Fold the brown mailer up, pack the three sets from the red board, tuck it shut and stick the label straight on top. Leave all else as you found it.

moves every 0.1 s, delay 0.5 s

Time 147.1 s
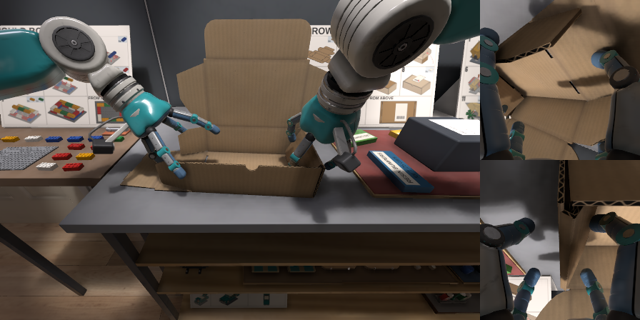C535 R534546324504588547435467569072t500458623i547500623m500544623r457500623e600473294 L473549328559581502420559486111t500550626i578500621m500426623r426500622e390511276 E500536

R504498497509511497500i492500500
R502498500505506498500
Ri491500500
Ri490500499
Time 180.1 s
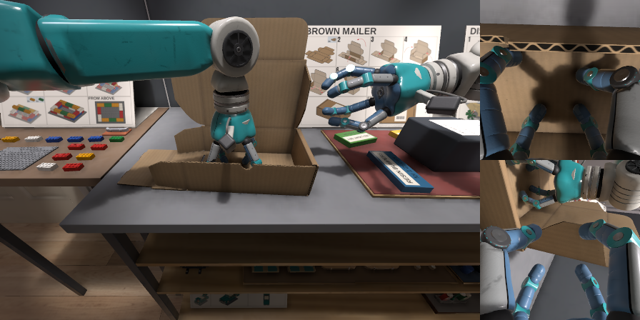C535 R539525327407533513486433573054t500466623i535500623m500534623r466500623e630504260 L497557325501600500426500432053t500534622i554500622m500467622r467500621e431501294 E500536

R479500494498499482500 L486462496500509494500t500507500m500492500r492500500e475485503
R478500497499500482500 L483473493501513491500t500506500
R477499499499500482500 L481483493501515491500
R476499499499500481500 L480487496502516491500
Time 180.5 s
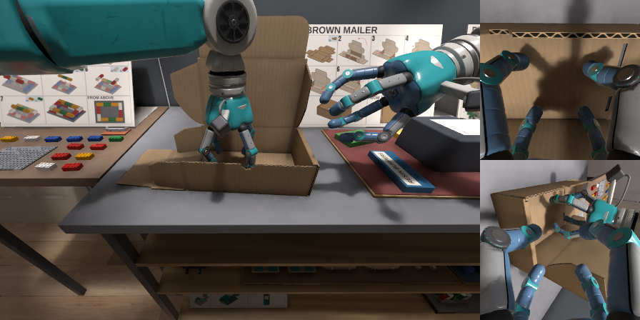C535 R535526315418557505464442573054t500466623i535500623m500534623r466500623e633490263 L495546325501600500425501434066t500540623i549500623m500461623r461500623e427496296 E500536

R477500500499500481500 L480492498502516492500
R478500500499500482500 L479496500503517493500
R480501501499500482500 L478500502503517494500
R483504502499500482500 L478502503504517494500
